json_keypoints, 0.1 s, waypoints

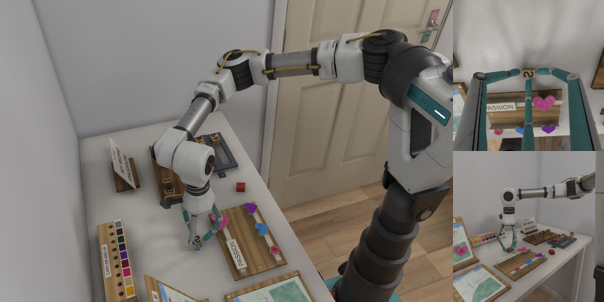R 533 -129 24, 0 0 -100, -53 -85 0, 33, tips 0 -28 200, 25 14 200, -9 6 200. Base. Camera 655 490 892, -23 -72 -66, -95 30 0
{"arm": {"points": [533.0, -128.3, 143.5, 546.7, -106.1, 23.5, 518.9, -151.0, 23.6], "thumb": [0.0, -28.5, 199.8], "index": [25.3, 14.2, 200.1], "middle": [-9.5, 5.5, 199.6]}, "base": [0.0, 0.0, 0.000]}

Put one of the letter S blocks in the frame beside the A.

{"arm": {"points": [533.2, -127.5, 143.5, 543.7, -110.9, 23.3, 521.9, -146.1, 23.7], "thumb": [0.0, -19.9, 199.8], "index": [17.6, 10.3, 200.0], "middle": [-9.7, 5.0, 199.2]}, "base": [0.0, 0.3, 0.000]}
